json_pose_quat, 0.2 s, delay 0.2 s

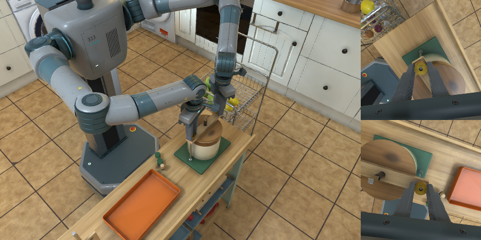R 628 -11 208, 0 0 -100, 14 -99 0, 27. L 632 176 207, 0 0 -100, 91 -41 0, 29. Base. Camera 1048 -582 1090, -43 51 -75, 77 64 0
{"right": {"position": [0.628, -0.011, 0.208], "rotation": [0.001, 0.997, 0.071, -0.001], "gripper": 0.027}, "left": {"position": [0.632, 0.176, 0.207], "rotation": [0.001, 0.840, 0.542, -0.001], "gripper": 0.029}, "base": [0.000, 0.000, 0.000]}

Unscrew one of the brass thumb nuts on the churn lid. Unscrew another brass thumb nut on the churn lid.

{"right": {"position": [0.628, -0.012, 0.208], "rotation": [0.001, 0.919, 0.394, -0.001], "gripper": 0.000}, "left": {"rotation": [0.001, 0.614, 0.789, -0.001], "gripper": 0.000}}
